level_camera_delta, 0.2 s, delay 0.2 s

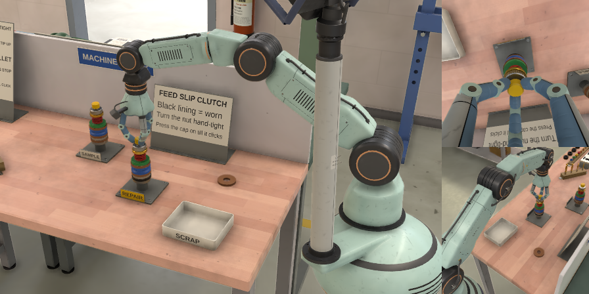R -229 819 1448, -1 100 -1, -45 0 89, 18, tips 0 -17 146, 15 9 146, -15 8 146. Base. Camera 1000, 0 50 86, 100 -1 0

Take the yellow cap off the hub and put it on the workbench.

R501488500500500500485t500519490i477486484m522487485 B500500500
